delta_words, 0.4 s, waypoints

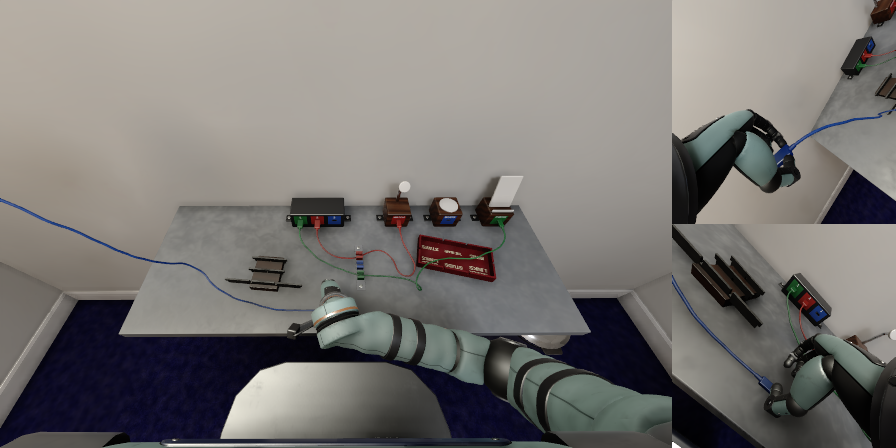R -19 611 217, -6 100 -2, -1 2 100, 16, tips 14 19 91, 14 60 92, 5 37 62. L -467 234 233, -16 99 3, -22 0 -98, 6, tips 14 -25 91, 15 -49 91, 6 -38 53. Base. Head 0 50. Camera 641, 0 80 60, 100 0 0

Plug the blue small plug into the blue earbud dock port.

R left 4 down 19 away 1 ccw 1 open 1t501499500i500500500m500500500 L right 0 close 6t501491497i502510494m500500500 B500500500
